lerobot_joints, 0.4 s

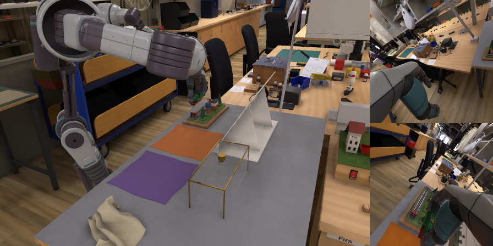R joints 87 70 -99 131 53 -47 38, 505 -197 1023, 0 0 -100, 82 58 0, 92, tips 21 2 153, 34 115 155, 9 115 155. L joints 77 88 -74 130 60 -61 49, 522 403 1128, 0 0 -100, -100 0 0, 35, tips 21 -20 153, 21 -96 155, 9 -54 93. Torso joints 568. Base. Camera -97 -1350 1506, 38 82 -44, 90 -44 -3
{"right_j1.pos": 87.1, "right_j2.pos": 70.1, "right_j3.pos": -99.1, "right_j4.pos": 131.1, "right_j5.pos": 53.2, "right_j6.pos": -46.8, "right_j7.pos": 38.1, "right_grip.pos": 77, "right_thumb_x.pos": 21.0, "right_thumb_y.pos": 2.3, "right_thumb_z.pos": 153.2, "right_index_x.pos": 34.3, "right_index_y.pos": 114.8, "right_index_z.pos": 154.7, "right_middle_x.pos": 9.1, "right_middle_y.pos": 114.7, "right_middle_z.pos": 154.6, "left_j1.pos": 76.7, "left_j2.pos": 88.3, "left_j3.pos": -73.9, "left_j4.pos": 129.8, "left_j5.pos": 59.7, "left_j6.pos": -61.1, "left_j7.pos": 49.3, "left_grip.pos": 29, "left_thumb_x.pos": 21.3, "left_thumb_y.pos": -19.8, "left_thumb_z.pos": 152.8, "left_index_x.pos": 21.5, "left_index_y.pos": -96.2, "left_index_z.pos": 154.6, "left_middle_x.pos": 8.8, "left_middle_y.pos": -54.4, "left_middle_z.pos": 92.7, "t1.pos": 568.4, "forward.pos": 0.0, "left.pos": 0.0, "turn_left.pos": 0.0}

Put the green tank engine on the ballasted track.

{"right_j1.pos": 86.7, "right_j2.pos": 59.6, "right_j3.pos": -98.8, "right_j4.pos": 126.0, "right_j5.pos": 50.1, "right_j6.pos": -49.3, "right_j7.pos": 44.3, "right_grip.pos": 65, "right_thumb_x.pos": 22.1, "right_thumb_y.pos": 11.3, "right_thumb_z.pos": 154.2, "right_index_x.pos": 33.8, "right_index_y.pos": 111.2, "right_index_z.pos": 155.8, "right_middle_x.pos": 8.9, "right_middle_y.pos": 109.9, "right_middle_z.pos": 154.5, "left_j1.pos": 76.7, "left_j2.pos": 88.3, "left_j3.pos": -73.9, "left_j4.pos": 129.9, "left_j5.pos": 59.7, "left_j6.pos": -61.1, "left_j7.pos": 49.4, "left_grip.pos": 29, "left_thumb_x.pos": 21.2, "left_thumb_y.pos": -19.8, "left_thumb_z.pos": 152.8, "left_index_x.pos": 21.8, "left_index_y.pos": -96.2, "left_index_z.pos": 154.6, "left_middle_x.pos": 8.8, "left_middle_y.pos": -54.6, "left_middle_z.pos": 91.9, "t1.pos": 568.7, "forward.pos": -0.1, "left.pos": -0.1, "turn_left.pos": 0.0}
